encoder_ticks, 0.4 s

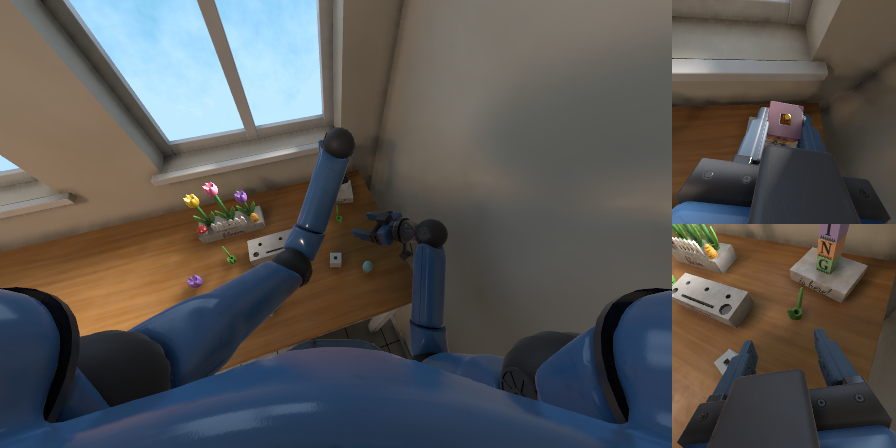R joints 3 -3 126 42 -86 -43, 499 -88 894, 51 64 -57, 79 -62 0, 72. L joints -25 39 90 -22 -86 23, 721 10 1005, 74 8 -67, 10 -100 0, 37. Torso joints 579. Base. Head 0 56. Camera 101 0 1492, 56 0 -83, 0 -100 0
2082,2019,3481,2526,1075,1555,72,1764,2488,3077,1793,1070,2313,37,579,0,0,2048,2049,2687

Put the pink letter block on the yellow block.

2082,2019,3482,2526,1075,1555,72,1763,2488,3077,1793,1071,2313,72,579,0,0,2048,2049,2687
